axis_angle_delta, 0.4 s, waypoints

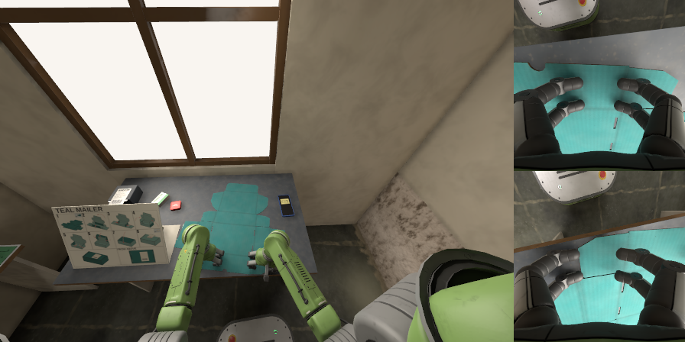R 354 -67 5, 5 20 -98, 23 95 21, 47, tips 18 -33 132, 18 30 130, -18 30 131, -18 -32 132. L 409 165 1, 1 0 -100, 23 97 0, 43, tips 19 30 131, 18 -29 130, -18 -29 130, -18 30 131. Base. Camera 107 -15 852, 70 -10 -70, -14 -99 0

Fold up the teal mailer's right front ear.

right position: 0.3 0.6 0.3; rotation: 0.96 -0.27 -0.10 5.9; gripper: 3.1; thumb: 0.0 0.8 -0.1; index: 0.0 0.0 0.0; middle: 0.0 0.0 0.0; ring: 0.0 0.6 0.0
left position: -0.2 0.0 -1.0; rotation: -0.06 0.99 0.13 0.5; gripper: 4.9; thumb: 0.0 0.1 0.1; index: 0.0 -0.5 0.3; middle: 0.0 -0.5 0.2; ring: 0.0 0.1 0.2
base: 0.0 0.0 0.0
